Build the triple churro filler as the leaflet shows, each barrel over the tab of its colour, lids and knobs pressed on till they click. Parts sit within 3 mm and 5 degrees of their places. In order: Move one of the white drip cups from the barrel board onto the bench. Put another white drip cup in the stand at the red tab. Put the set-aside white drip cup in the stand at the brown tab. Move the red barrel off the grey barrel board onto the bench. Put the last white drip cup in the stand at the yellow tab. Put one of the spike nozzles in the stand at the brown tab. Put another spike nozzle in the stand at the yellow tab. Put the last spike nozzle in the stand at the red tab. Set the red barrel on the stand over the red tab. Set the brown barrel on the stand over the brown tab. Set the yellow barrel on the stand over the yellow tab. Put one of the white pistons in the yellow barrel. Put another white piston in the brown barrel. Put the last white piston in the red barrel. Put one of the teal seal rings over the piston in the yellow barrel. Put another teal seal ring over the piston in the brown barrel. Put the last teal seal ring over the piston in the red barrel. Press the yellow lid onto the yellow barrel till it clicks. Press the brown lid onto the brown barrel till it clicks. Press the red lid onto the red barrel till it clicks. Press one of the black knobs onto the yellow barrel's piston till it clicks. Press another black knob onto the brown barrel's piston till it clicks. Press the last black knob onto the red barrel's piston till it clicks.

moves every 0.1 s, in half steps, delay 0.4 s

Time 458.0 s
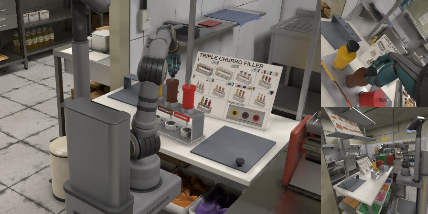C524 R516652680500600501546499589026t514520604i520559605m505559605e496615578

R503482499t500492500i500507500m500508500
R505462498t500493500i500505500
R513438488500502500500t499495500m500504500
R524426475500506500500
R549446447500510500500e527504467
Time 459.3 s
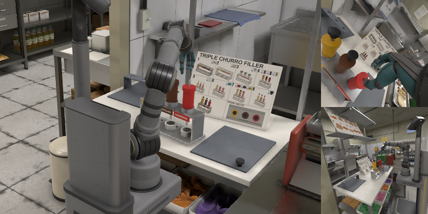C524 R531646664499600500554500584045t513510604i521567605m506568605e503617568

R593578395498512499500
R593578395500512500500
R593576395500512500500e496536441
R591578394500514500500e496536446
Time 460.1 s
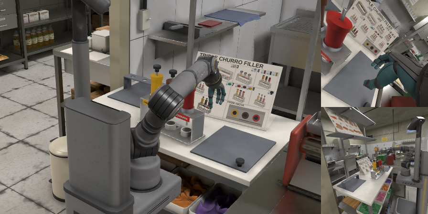C524 R559669633500600501564500577044t513511604i521567605m506568605e507628543

R571610419500512500500e511522483
R556618437498512499500e514516490
R540616455498510499500e518510498
R522596474e517502506
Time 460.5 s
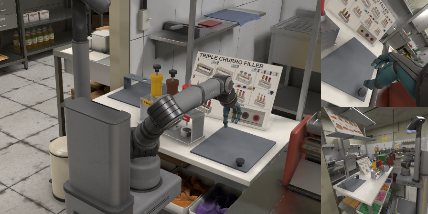C524 R572681617500600501569500572044t513511604i521567605m506568605e507633536

R511572487500504500500
R504542495
R503522499
hold
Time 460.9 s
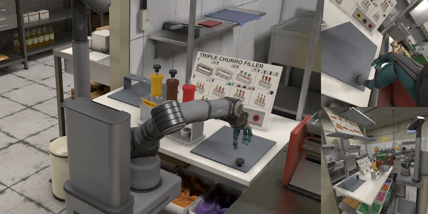C524 R581699608499600500573500568044t513511604i521567605m506568605e509636534

hold
hold
hold
hold
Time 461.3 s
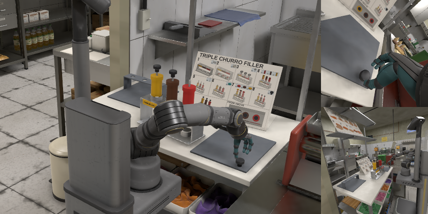C524 R582706606499600500574500567044t513511604i521567605m506568605e511636535

R501516503
R499532502
R499542502
R499542502
R499530502
hold
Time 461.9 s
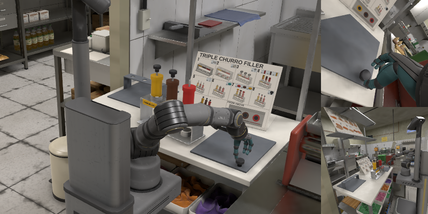C524 R582707606499600500574500567044t513511604i521567605m506568605e511636535

hold
Rt500503500i499497500m500498500
Rt500508500i499492500m500492500
Rt500512500i500488500m500488500
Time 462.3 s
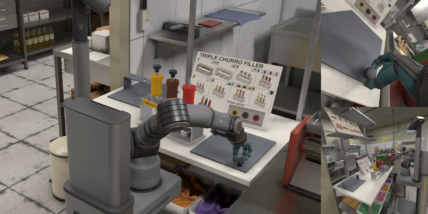C524 R582713606499600500574500567044t513511604i521567605m506568605e513635537

Rt500511500i500489500m500488500
Rt500501500i500500499m499500500
Rt501505499i499500499m500501499
Rt501510497i499498499m500499498
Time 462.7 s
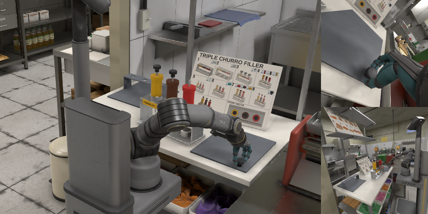C524 R582713606499600500574500567034t513516604i520562605m506563605e513635537

R502500501i499496499m500497498
Rt500510498i499493499m500494499
Ri499492499
hold
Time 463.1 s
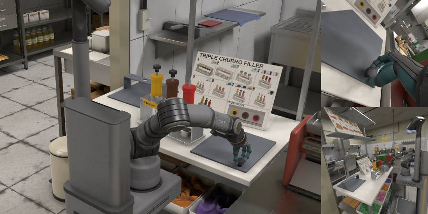C524 R582713606499600500574500567029t513519605i520560605m505560605e513635537

Rt501510498i500494499
hold
hold
hold
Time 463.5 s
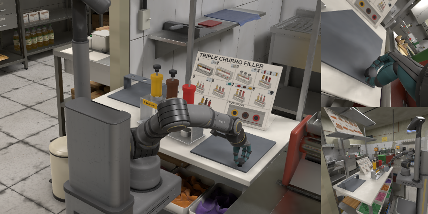C524 R582713606499600500574500567027t512519604i520559605m506559605e513635537

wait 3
R499484502
R497464508
R483436524
R467412544
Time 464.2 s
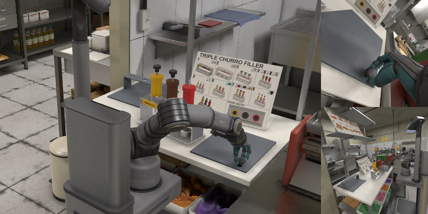C524 R582713606500600500574500567027t512519604i520558605m506559605e513635537

R449400565e466474513
R435398581e469472521
R428400589e474472525
R424402594e481472529
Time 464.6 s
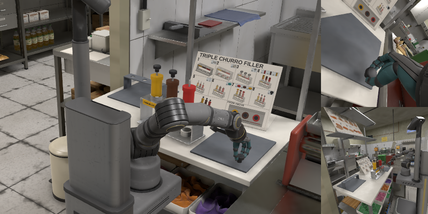C524 R581708608500600500574500567027t512519604i520558605m506559605e511634536

R424402594e487474531
R423402596500498500500e494474536
R423400596e496474541
R423402596e498472546
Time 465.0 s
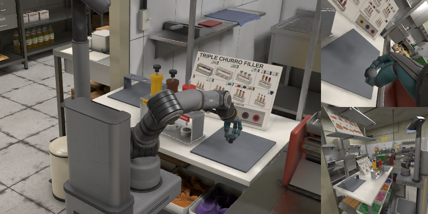C524 R571692619500600500574500567027t512519604i520558605m506559605e506630539

R423400596e498472552
R426402595e497470561
R423402596e495470566
R424402594
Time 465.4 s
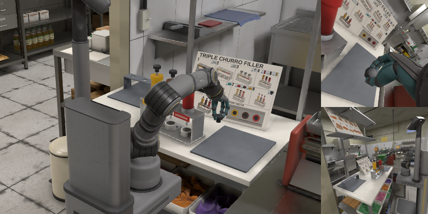C524 R560677633500600500574500567027t512519604i520558605m506559605e504626544

R427406591t502510498
R431412586
R442424573
R453440560
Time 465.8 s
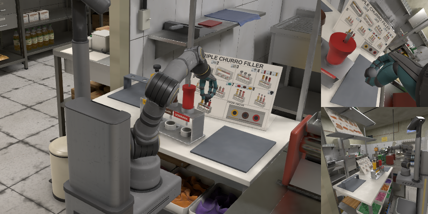C524 R548662647500600500574500568027t512519604i521558605m506559605e504622553

R465462545
R475480534
R484496522500498500500
R493504513
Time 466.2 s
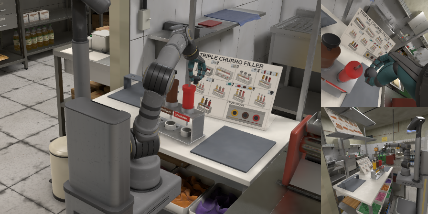C524 R538649660500600500574500568027t513519604i521558605m506559605e501617564

hold
hold
hold
hold
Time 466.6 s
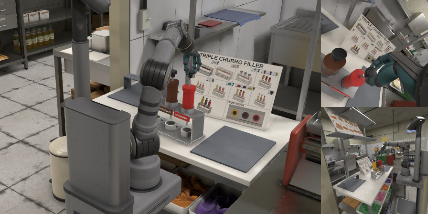C524 R534646665500600500573500568027t513519604i521558605m506559605e499616570

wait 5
R501508498502500501500
R499518497
R501524498
R502522501
R504516501
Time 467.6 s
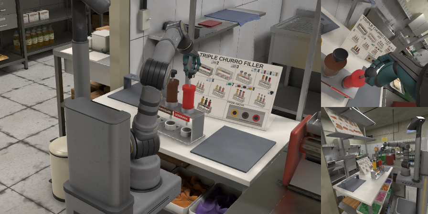C524 R534646665500600500573500568027t513519604i521558605m506559605e499616571

hold
R502504501499500502500
hold
hold
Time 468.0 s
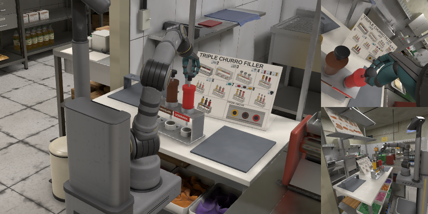C524 R533650665500600501573500568027t513519604i521558605m506559605e499616569

hold
R502506501t501513497i498493498m500495498
R502512501t502522493i498488496m499490496
R503518499t502527490i498486495m499488495
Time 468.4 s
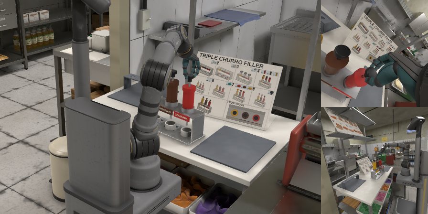C524 R533650665499600500573500568027t513519604i521558605m506559605e499616570

R503518499i498486496
R503516499t502527490i498485496m500488496
hold
R502512501
hold
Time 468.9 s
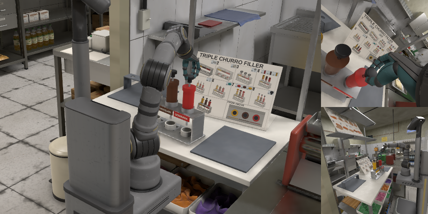C524 R533652665499600500573500568025t513520604i520558605m505558604e499616569

hold
R502506501t501514496i499492498m500493498
R502500501t500499500i500499500m500499500
Ri500501500m500501500
Rt500499500i500502500m500502500
Rt500499500i500503500m500503500
R502498501t500498500i500503500m500503500
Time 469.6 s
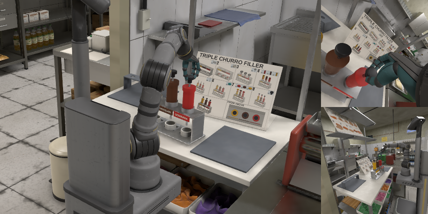C524 R533652665499600501573500568026t513520604i520558605m505558605e499616569

R502486501t500492500i500508500m500508500
R500466500t500493500i500506500m500506500
R498436493t500496500e505500504
R492412482
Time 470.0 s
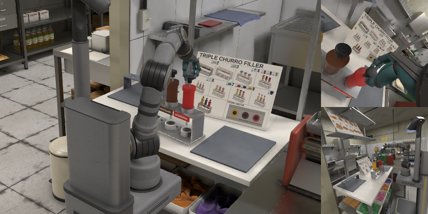C524 R533652665499600500573500568031t513517604i520561605m505561605e499616569

R478410454
R463424425
R455446407
R453466405
